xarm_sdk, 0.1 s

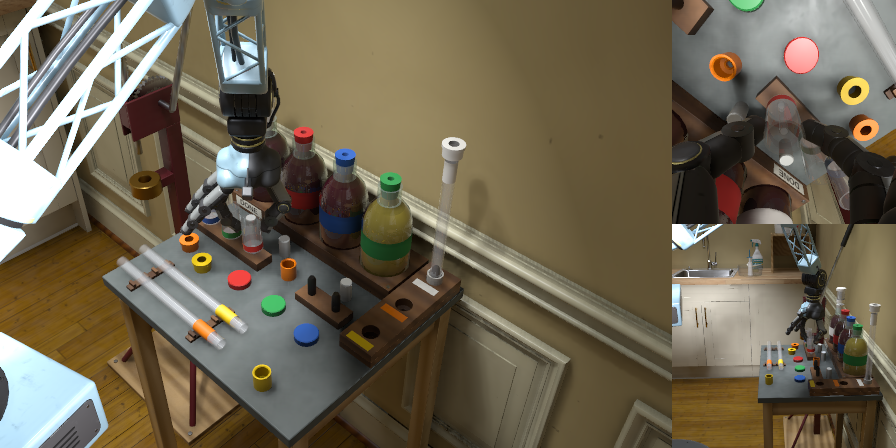R 717 80 97, -1 4 -100, -50 86 4, 31, tips 0 -28 175, 30 115 165, 0 26 177, -30 115 164. Camera -108 -548 935, 68 37 -63, 49 -87 1
arm.set_servo_cartesian([716.6, 79.7, 97.1, 177.9, 0.6, -149.9])
arm.set_gripper_position(170)
arm.move_thumb(0.0, -28.1, 174.9)
arm.move_index(30.3, 115.2, 164.7)
arm.move_middle(0.0, 25.7, 177.3)
arm.move_ring(-30.3, 115.5, 164.4)

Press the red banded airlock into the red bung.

arm.set_servo_cartesian([716.8, 79.7, 124.4, 177.9, 0.6, -149.9])
arm.set_gripper_position(90)
arm.move_thumb(0.0, 1.5, 162.2)
arm.move_index(30.3, 107.3, 170.2)
arm.move_middle(0.0, -18.3, 155.3)
arm.move_ring(-30.3, 107.6, 169.9)
